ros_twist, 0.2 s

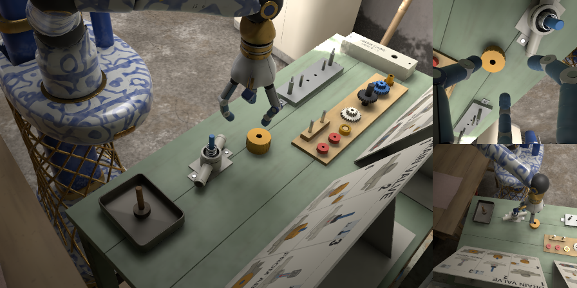R 461 222 126, -1 1 -100, -98 -18 0, 67, tips 0 -42 146, 36 21 147, -36 21 147. Camera 937 -275 717, -53 46 -71, 63 78 3

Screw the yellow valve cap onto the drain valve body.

twist: {linear: {x: 0.018, y: 0.113, z: -0.104}, angular: {x: 0.01, y: -0.01, z: 1.23}}
gripper: {position: 0.068}
thumb: {thumb_x: 0.000, thumb_y: 0.000, thumb_z: 0.000}
index: {index_x: 0.000, index_y: 0.000, index_z: 0.000}
middle: {middle_x: 0.000, middle_y: 0.000, middle_z: 0.000}
